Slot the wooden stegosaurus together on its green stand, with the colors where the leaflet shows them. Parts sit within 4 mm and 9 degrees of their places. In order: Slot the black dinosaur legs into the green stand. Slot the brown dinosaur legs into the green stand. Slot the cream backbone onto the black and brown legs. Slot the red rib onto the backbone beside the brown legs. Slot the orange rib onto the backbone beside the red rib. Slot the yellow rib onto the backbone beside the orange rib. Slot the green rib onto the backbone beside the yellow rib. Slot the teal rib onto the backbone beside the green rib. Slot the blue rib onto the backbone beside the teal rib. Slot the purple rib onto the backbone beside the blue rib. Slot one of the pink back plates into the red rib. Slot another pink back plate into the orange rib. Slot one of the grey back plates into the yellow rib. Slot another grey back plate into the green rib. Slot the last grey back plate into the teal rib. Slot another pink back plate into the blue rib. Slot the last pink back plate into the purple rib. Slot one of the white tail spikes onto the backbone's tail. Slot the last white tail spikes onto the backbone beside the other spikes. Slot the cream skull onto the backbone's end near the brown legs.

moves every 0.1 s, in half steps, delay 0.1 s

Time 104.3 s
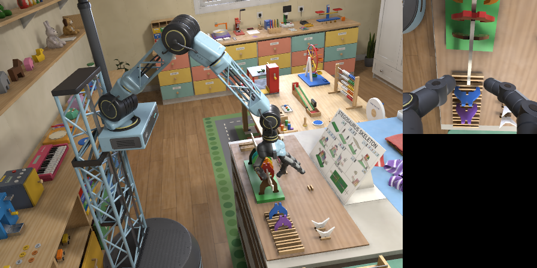C529 R548724541501600500600499508041t500467676i530625657m500531678r470624657e472569556

R508520401
R505528422
R502534450498500500500
R500532477
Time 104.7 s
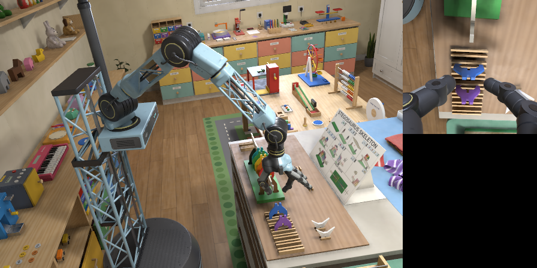C529 R549729522500600501600500508041t500467676i530625657m500531678r470624657e473577547

R502524493
hold
hold
hold
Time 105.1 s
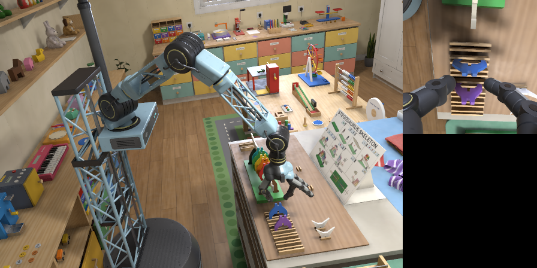C529 R550733520500600500600500508041t500467676i530625657m500531678r470624657e474580546

R499500502
hold
R500512500
R502526500
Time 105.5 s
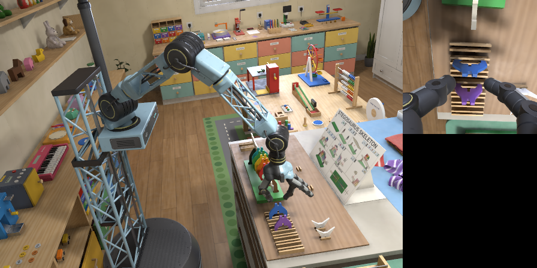C529 R549733521500600500600500508041t500467676i530625657m500531678r470624657e474580546

R500538500500498500500
R500538500
R498530500
R500520500
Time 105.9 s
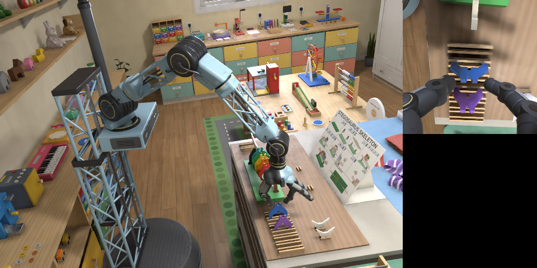C529 R550740521500600500600500509041t500467676i530625657m500531678r470624657e477584545

R500512500
hold
hold
Rt500501500
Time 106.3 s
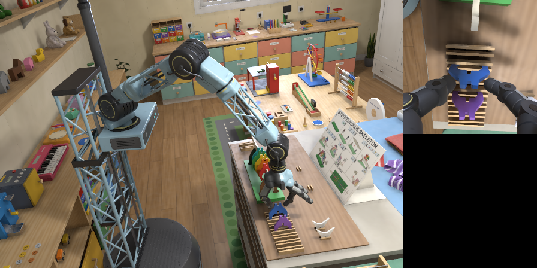C529 R550742521500600500600500509041t500467676i530625657m500531678r470624657e477586545

Rt500504500m500496500
Rt500505500
Rm500496500
Rt500504500m500496500
Rt500504500m500496500
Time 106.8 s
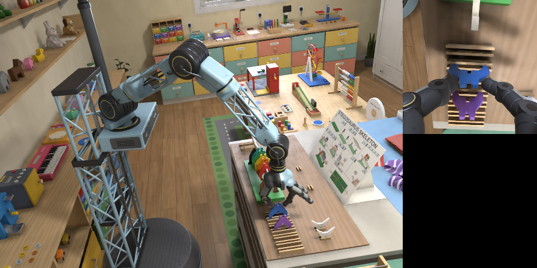C529 R550742521500600500600500509032t500472676i530625657m500527678r470624657e477585545

Rt500504500m500496500
Rt500504500m500496500
Rt500501500m500499500
Rt500505498i500497502m500491497r500497503
Rt500511496i500494506m500483493r500494505
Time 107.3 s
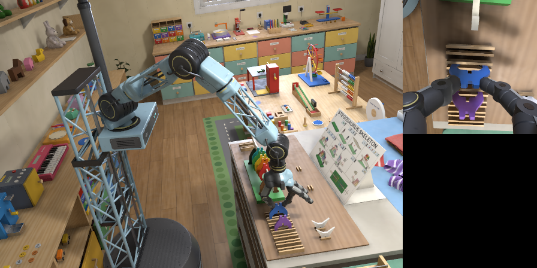C529 R550742521500600500600500509026t500475676i530624658m500524678r470624657e477585545

Rt500514495i500493506m500479492r500493506
Ri500492506r500492506
R498484500i500492506m500480493r500492506
R498464500i500492506r500492506
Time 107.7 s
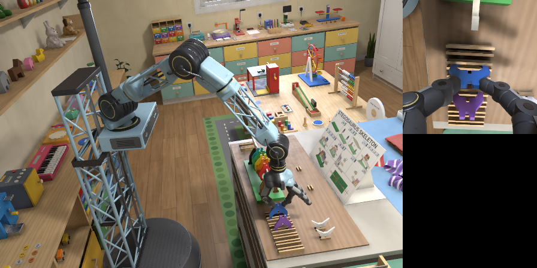C529 R549742521500600500600500509023t500476675i530614665m500522677r470615665e477585545

R499436502i500492505r500492505
R500420506i500492505r500492505
R500404516i500492505r500492505e463438516
R499398527i500492504r500492505
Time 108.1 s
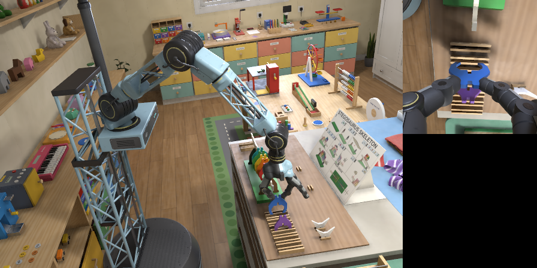C529 R549727522500600500600500509023t500476675i530605672m500522677r470605671e472575548

R496398542r500492504
R496404559
R497418577i500495502
R493430588500500500500r500497501
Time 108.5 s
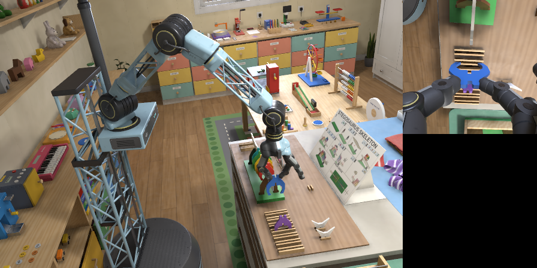C529 R549707533501600500600499509023t500476675i530598675m500522677r470597675e465561556

R491448597
R493458603502502500500
R492470607
R492474607
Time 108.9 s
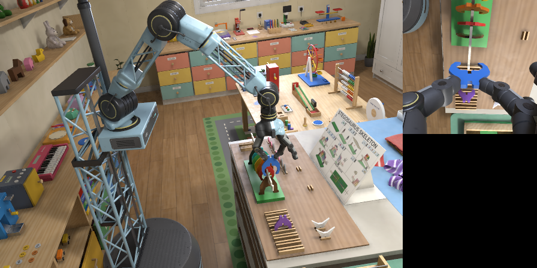C529 R547698553502600500600498508023t500476675i530595676m500522677r470595676e461552568

R490478610
R491478612500500500500
R493478611
R493478611
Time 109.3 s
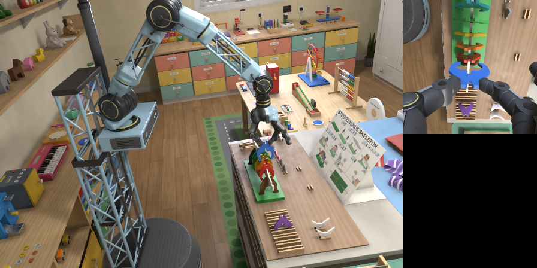C529 R546694575502600500600498508023t500476675i530595676m500522677r470595676e459547580

R493480611502500500500
R491486612
R490500610
R491518605
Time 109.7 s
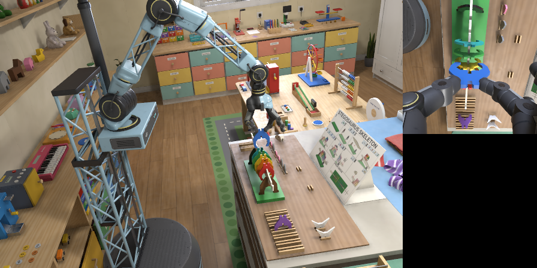C529 R544691598502600500600498508023t500476675i530595676m500522677r470595676e457543590

R495550580502500500500e530518530
R498580548e545534515
R499592519e551542506
R499584504e548540502
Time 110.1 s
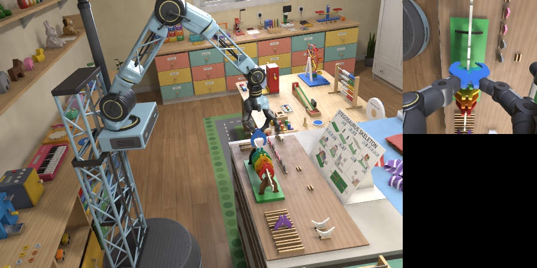C529 R544705610502600501600498508023t500476675i530594676m500522677r470595676e465549595

R500560500e535528499
R500540498e522520499
R500520500e508510500
Re502504500
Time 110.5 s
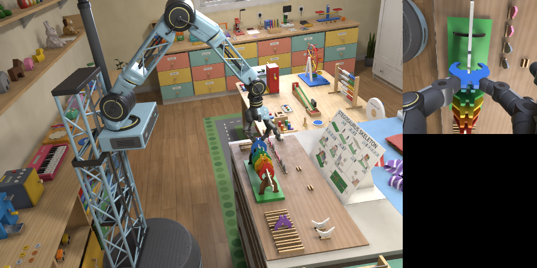C529 R543714610502600501600498508023t500476675i530594676m500522677r470595676e471554595

hold
R500498498
hold
hold
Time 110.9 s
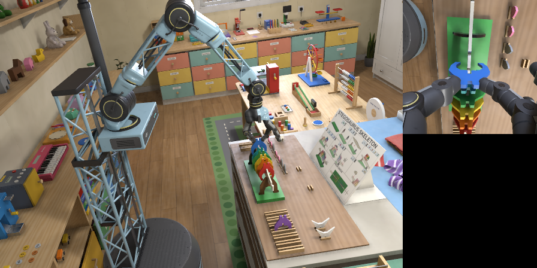C529 R543714610503600501600497508023t500476675i530594676m500522677r470595676e471554595

hold
R500504500498502500500
R500508498499500502500
R500512498
R501512498
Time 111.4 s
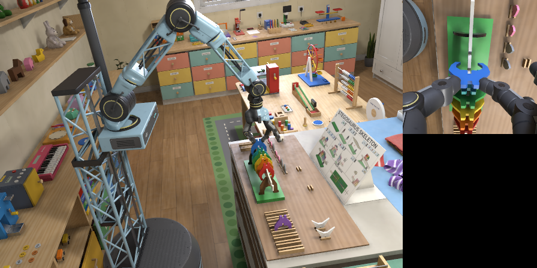C529 R543716610501600501600499508023t500476675i530594676m500522677r470595676e472555595

R500510500
R500510502
R498510500
R500512498
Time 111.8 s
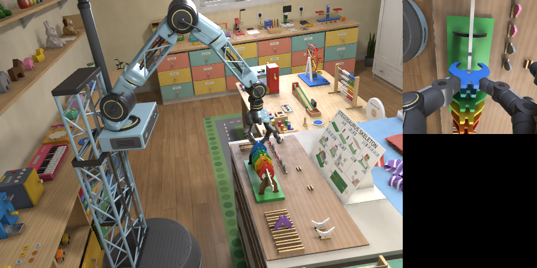C529 R544718609501600501600498508023t500476675i530594676m500522677r470595676e473556596

R500512500
R500512500
R500510500
R500510500
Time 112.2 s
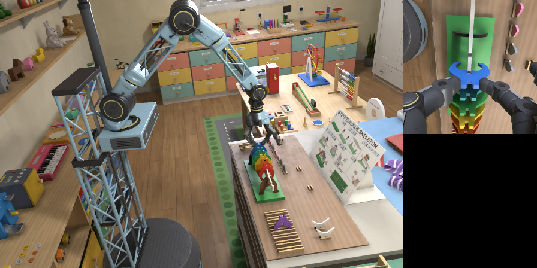C529 R543720609501600501600499508023t500476675i530594676m500522677r470595676e475558596

R500510500
R500510500
R498510500
R498510500
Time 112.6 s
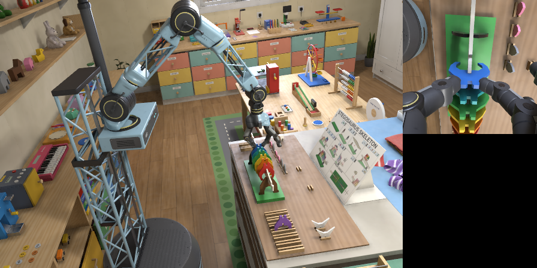C529 R544722609501600501600498508023t500476675i530594676m500522677r470595676e476559596

R500510500
hold
hold
hold
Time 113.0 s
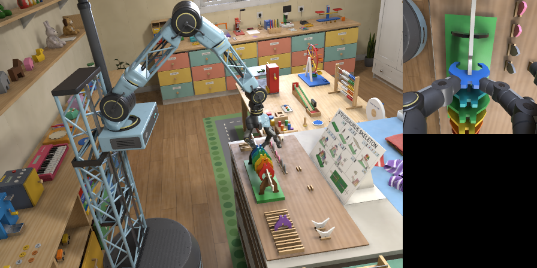C529 R544723609501600501600498508023t500476675i530594676m500522677r470595676e476560596

Rt500512496m500483494
Rt500505499m500493498
Rt500499500m500500501
Rm500501500
Rt500499500
Rt500499500m500500499
